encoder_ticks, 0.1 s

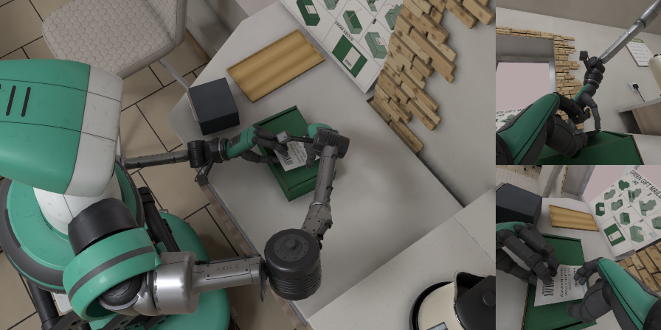R joints 107 28 -117 81 113 -41 -11, 562 -42 806, -19 -6 -98, 57 81 -16, 42, tips 15 17 125, 24 76 126, 6 73 124, -10 40 66, -21 39 60. L joints -5 3 -20 103 -25 21 45, 494 -12 819, 72 -63 -30, -44 -8 -89, 22, tips 14 -25 124, 24 -63 125, 6 -63 125, -10 -40 63, -22 -40 56. Torso joints 199. Base. Camera 186 -527 2041, 16 39 -90, 88 -48 -5
3262,2370,722,2966,3332,1579,1925,42,15,17,125,24,76,126,6,73,124,-10,40,66,-21,39,60,1990,2081,1824,3221,1759,2290,2555,22,14,-25,124,24,-63,125,6,-63,125,-10,-40,63,-22,-40,56,199,0,0,2048

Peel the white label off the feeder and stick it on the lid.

3253,2363,720,2954,3335,1573,1920,51,15,17,125,24,80,126,6,86,129,-10,40,66,-21,39,60,1991,2081,1823,3221,1759,2288,2557,22,17,-26,125,24,-63,125,6,-63,125,-10,-40,64,-21,-40,58,198,0,0,2048
